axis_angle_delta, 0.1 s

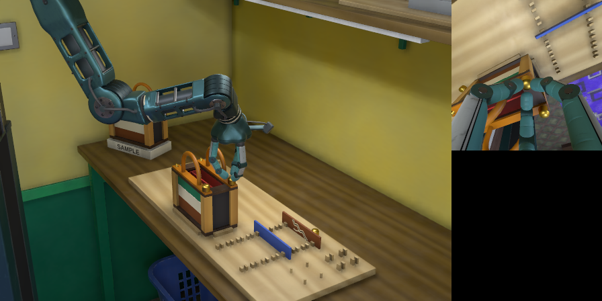R 498 -81 176, -1 -1 -100, -54 -84 1, 12, tips 0 -14 152, 13 7 153, -12 7 152. Base. Camera 332 -1420 813, 10 91 -39, 99 -12 -1

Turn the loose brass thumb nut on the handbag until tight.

position: 0.1 0.0 -0.2; rotation: 0.02 -0.01 1.00 29.0; gripper: 1.2; thumb: 0.0 0.0 0.0; index: -0.1 0.0 0.0; middle: -0.1 0.0 0.0
base: 0.0 0.0 0.0
